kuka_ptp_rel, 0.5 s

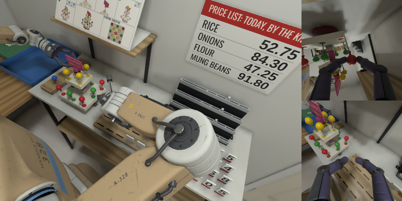R joints 124 22 -118 125 -26 -20 -136, 412 4 1071, 45 62 -64, 81 -59 0, 17, tips 0 -17 146, 0 17 146. L joints 86 68 -114 68 -2 66 -37, 468 367 994, 30 -89 -33, 95 25 19, 20, tips 0 19 146, 0 -18 146. Torso joints 509. Base. Camera 118 -364 1617, 55 32 -77, 62 -78 12

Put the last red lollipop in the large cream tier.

R: PTP_REL {A1 0.07, A2 -0.13, A3 0.05, A4 0.06, A5 -0.09, A6 -0.08, A7 0.18}
R: GRIP(17.3)
L: PTP_REL {A1 2.73, A2 -7.79, A3 -3.63, A4 -2.27, A5 -1.55, A6 5.52, A7 -3.13}
L: GRIP(5.4)
